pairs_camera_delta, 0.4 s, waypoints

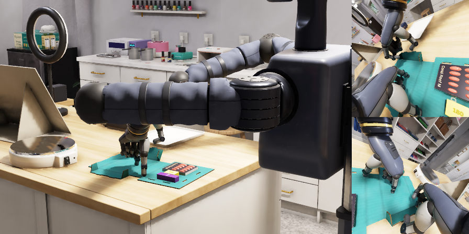R -96 86 1780, -5 98 21, -98 -1 -21, 29, tips 18 16 107, 16 77 108, 6 44 74, -10 40 66, -22 39 60. L -103 145 1674, 2 98 22, 28 21 -94, 60, tips 14 3 125, 15 -100 126, 6 -44 71, -10 -40 62, -21 -39 56. Base. Camera 538, -2 -97 -23

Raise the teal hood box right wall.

R: position x=+2 y=-2 z=+6 rotation rx=+0.2 ry=+0.2 rz=-0.9 grip=-2 thumb thumb_x=-1 thumb_y=+1 thumb_z=+0 index index_x=+0 index_y=+0 index_z=-1 middle middle_x=+0 middle_y=+0 middle_z=+0 ring ring_x=+0 ring_y=+0 ring_z=+0 little little_x=+0 little_y=+0 little_z=+0 | L: position x=-2 y=-13 z=-6 rotation rx=-0.5 ry=-0.3 rz=-0.1 grip=-4 thumb thumb_x=+2 thumb_y=+2 thumb_z=+0 index index_x=-1 index_y=+1 index_z=+0 middle middle_x=+0 middle_y=+1 middle_z=+3 ring ring_x=-1 ring_y=+0 ring_z=+4 little little_x=+0 little_y=+0 little_z=+4 | base forward=+0 left=+0 turn_left=+0.0
